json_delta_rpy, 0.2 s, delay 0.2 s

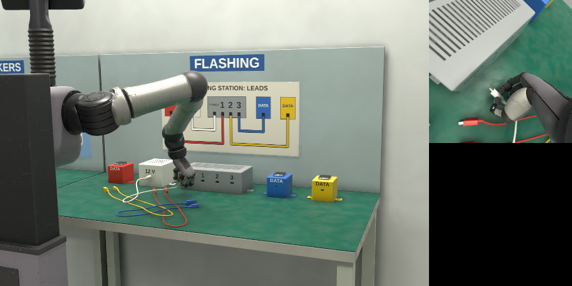R 516 -179 33, 23 49 -84, 0 -87 -50, 0, tips 15 29 90, 16 47 91, 6 37 53, -8 32 49. Base. Camera -1085 -951 452, 92 37 -15, 37 -93 -2

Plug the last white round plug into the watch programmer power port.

{"arm": {"position": {"x": 15.7, "y": 0.6, "z": -0.4}, "rotation": {"roll": 0.3, "pitch": 0.5, "yaw": -0.5}}}
